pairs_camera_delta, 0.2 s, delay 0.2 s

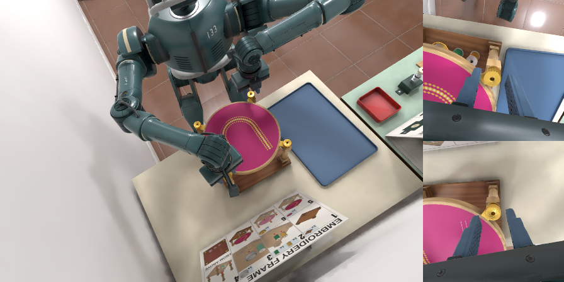R 44 102 777, 18 38 91, -79 61 -9, 37. L 137 -167 893, 17 38 91, 89 -46 2, 37. Base. Camera 982, -18 -38 -91

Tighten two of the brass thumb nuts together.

R: position x=+0 y=+0 z=+0 | L: position x=+0 y=+0 z=+0 rotation rx=-9.0 ry=-19.3 rz=-47.9
